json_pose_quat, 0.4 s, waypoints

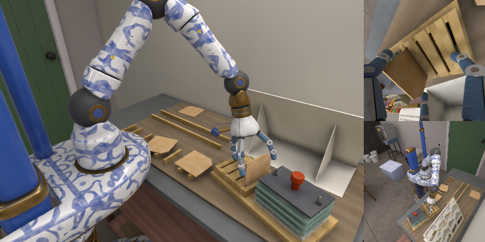R 393 -313 887, -7 -32 -94, 95 25 -16, 130, tips 0 -76 146, 57 33 148, -65 38 146. Base. Camera -169 -596 1360, 61 64 -47, 71 -71 -4
{"arm": {"position": [0.393, -0.313, 0.887], "rotation": [0.067, 0.592, 0.789, -0.152], "gripper": 0.130, "thumb": [0.000, -0.076, 0.146], "index": [0.057, 0.033, 0.148], "middle": [-0.065, 0.038, 0.146]}, "base": [0.000, 0.000, 0.000]}

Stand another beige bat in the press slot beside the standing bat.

{"arm": {"position": [0.393, -0.313, 0.893], "gripper": 0.138, "thumb": [0.000, -0.078, 0.146], "index": [0.067, 0.038, 0.147], "middle": [-0.068, 0.039, 0.146]}}
